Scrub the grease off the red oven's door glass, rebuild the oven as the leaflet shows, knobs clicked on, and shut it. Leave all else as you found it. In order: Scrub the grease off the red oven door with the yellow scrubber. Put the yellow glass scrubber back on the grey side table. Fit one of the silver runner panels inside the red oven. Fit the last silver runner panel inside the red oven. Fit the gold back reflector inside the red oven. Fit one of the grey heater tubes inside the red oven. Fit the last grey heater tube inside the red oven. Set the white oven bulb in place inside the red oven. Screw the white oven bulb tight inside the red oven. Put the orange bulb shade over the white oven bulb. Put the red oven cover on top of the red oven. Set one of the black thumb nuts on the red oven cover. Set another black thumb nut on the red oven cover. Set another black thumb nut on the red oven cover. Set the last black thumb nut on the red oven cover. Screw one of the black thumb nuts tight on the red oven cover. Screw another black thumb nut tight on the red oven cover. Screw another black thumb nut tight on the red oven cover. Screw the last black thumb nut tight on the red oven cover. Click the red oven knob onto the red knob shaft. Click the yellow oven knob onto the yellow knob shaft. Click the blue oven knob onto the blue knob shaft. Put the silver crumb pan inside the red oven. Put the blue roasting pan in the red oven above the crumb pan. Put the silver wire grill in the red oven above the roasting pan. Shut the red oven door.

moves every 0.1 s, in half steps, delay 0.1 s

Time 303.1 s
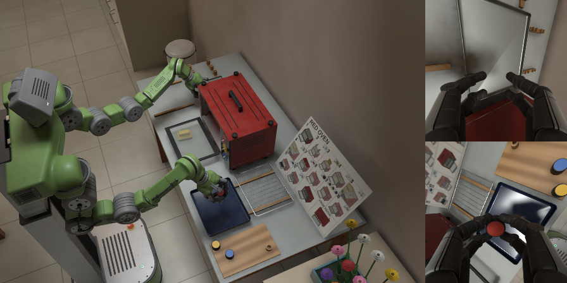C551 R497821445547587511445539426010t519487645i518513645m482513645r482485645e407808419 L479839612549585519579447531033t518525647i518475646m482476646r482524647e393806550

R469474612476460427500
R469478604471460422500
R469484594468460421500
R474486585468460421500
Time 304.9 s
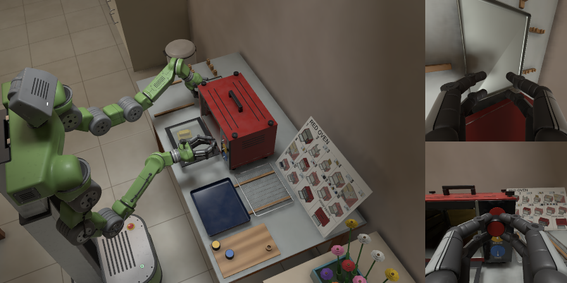C551 R489811498593500537537500407010t519487645i518513645m482513645r482485645e383834418 L479839612549585519579447531033t518525647i518475646m482476646r482524647e392806550

hold
R499500496
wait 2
Ri501482492m501481492r501520491
Ri501482492m501481492r501520491
R502498498i501482492m501481492r501520491
R516498501i501482492m501481492r501520491
R529498504i501482492m501481492r501520491
R532498506i501482492m501481492r501520491
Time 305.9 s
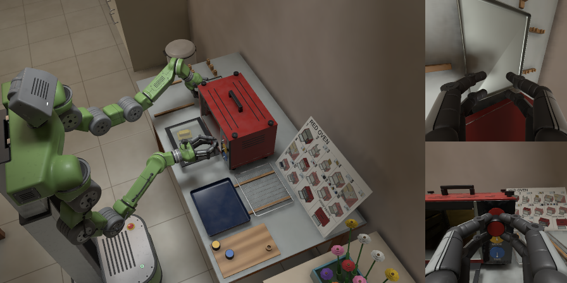C551 R491811498593500537537500407010t519487645i518513645m482513646r482485645e383834419 L479839612549585519579447531033t518525647i518475646m482476646r482524647e392806550

R525500505i501482492m501481492r501520491
R519498504i502482492m502481492r502520491
R515498505i502482492m502481491r502520491
R509498502i502482492m502481491r502520491
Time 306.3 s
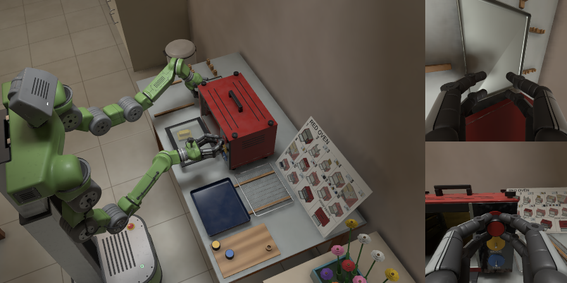C551 R496811500593500537537500407010t519487645i518513645m482513646r482485645e387834422 L479839612549585519579447531033t518525647i518475646m482476646r482524647e392806550

Ri502482492m502481491r502520491
R499498496i502482492m502481492r502520491
Ri502483492m502481492r502520491
Ri502483492m502481492r502520491
R504498497502500500500i502483492m502481491r502520490
R508498500i502483492m502481491r502520490
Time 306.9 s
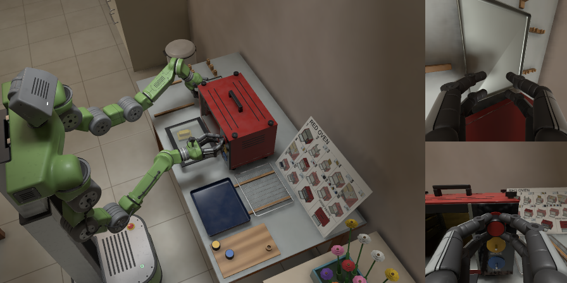C551 R497811501593500537537500407010t519487645i518513645m482513646r482485645e388833423 L479839612549585519579447531033t518525647i518475646m482476646r482524647e392806550

R513498504i502483492m502482491r502520490
R522498506i502483492m502482492r502520491
R528498509t498512495i502483493m502482493r502520492
R534498510t499511495i500482492m500481492r500519493
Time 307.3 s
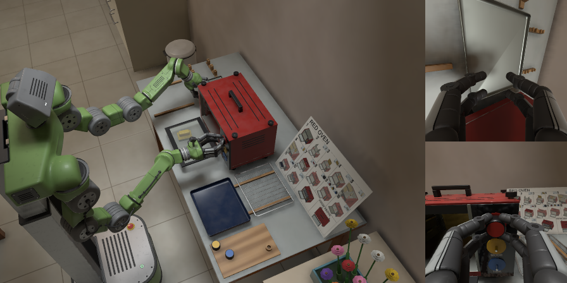C551 R498811501593500537537500407009t519487645i518512644m482513645r482485644e389833424 L478838612550585519579447531033t518525647i518475646m482476646r482524647e393806550

R533498510
R526498507500500500500
hold
R524498506
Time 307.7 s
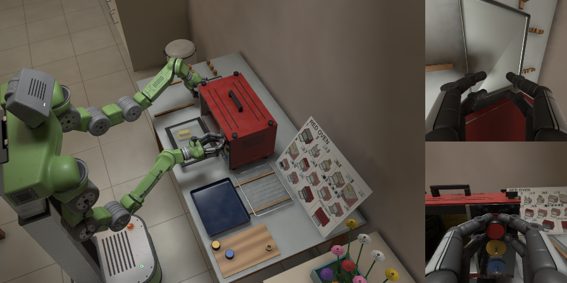C551 R500811501593500537537500407006t520489644i518511644m482511644r482487644e390833425 L478838612550585519579447531033t518525647i518475646m482476646r482524647e393805550

R515498503
R504498499
R497498496
R493498493t499511496i500483492m500481492r500519492
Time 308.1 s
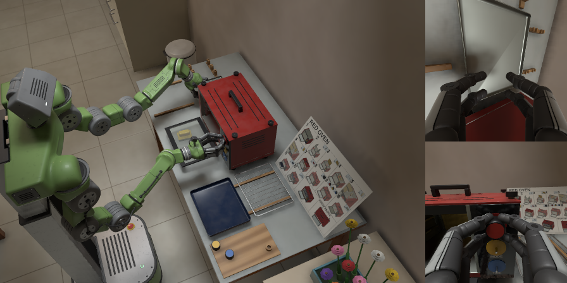C551 R499811501593500537537500407006t520488644i518511644m482511644r482487644e390833425 L479839612549585519579447531033t518525647i518475646m482476646r482524647e393805550

R491498494
R491498494
R491498494
Rt499512495i500482492
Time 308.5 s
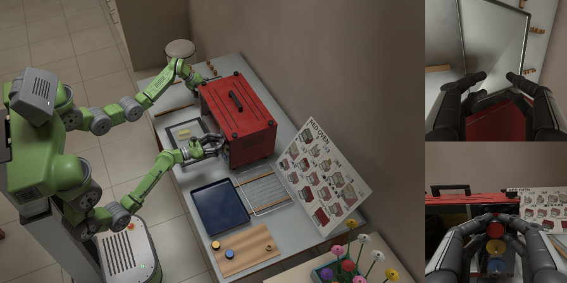C551 R499811501593500537537500407007t520488645i518511644m482511645r482487645e389833424 L479839612549585519579447531033t518525647i518475646m482476646r482524647e393806550

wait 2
R493498495t499510496i500484493m500483493r500518493
R495498497t499500499i500497498m500496498r500506498
Rt499489501i500511501m500511501r500492501
Rt499486501i500516501m500516501r500487501
